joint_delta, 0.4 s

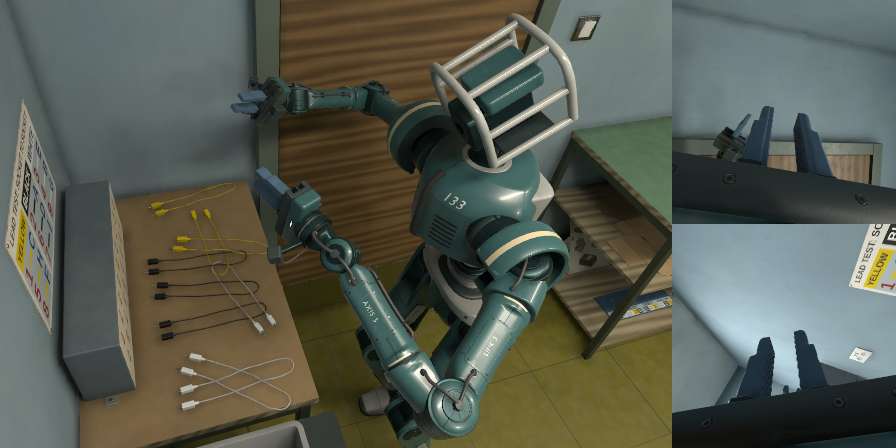R joints -13 72 25 123 17 9 -45, 472 -311 520, 76 52 38, 50 -11 -86, 22. L joints 76 39 -63 116 34 -15 -43, 488 -32 530, 46 -86 20, -13 15 98, 22. Torso joints 461. Base. Camera 650 713 1176, -28 -66 -70, -94 32 8

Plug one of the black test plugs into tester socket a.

R567356445511617299520500 L346455629509460306681500 B500500500
